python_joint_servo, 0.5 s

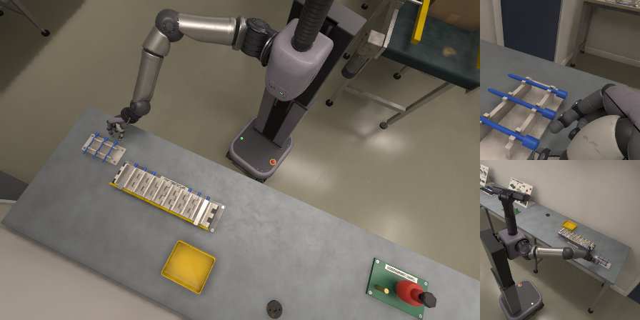R joints 113 50 24 78 40 33 -17, 632 -421 52, 62 16 -77, 25 -97 0, 11, tips 13 23 105, 13 56 106, 5 37 62, -8 34 56. Torso joints 799. Base. Camera 608 157 912, -25 -13 -96, -62 78 5
arm.servo_j([1.964, 0.864, 0.425, 1.361, 0.704, 0.576, -0.288])
arm.gripper.move(0.011)
arm.move_thumb(0.013, 0.023, 0.105)
arm.move_index(0.013, 0.056, 0.106)
arm.move_middle(0.005, 0.037, 0.062)
arm.move_ring(-0.008, 0.034, 0.056)
torso.move(0.799)
base.move(0.000, 0.000, 0.000)

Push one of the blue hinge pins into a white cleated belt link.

arm.servo_j([1.862, 0.797, 0.456, 1.254, 0.718, 0.541, -0.256])
arm.move_index(0.013, 0.055, 0.106)
arm.move_middle(0.005, 0.037, 0.063)
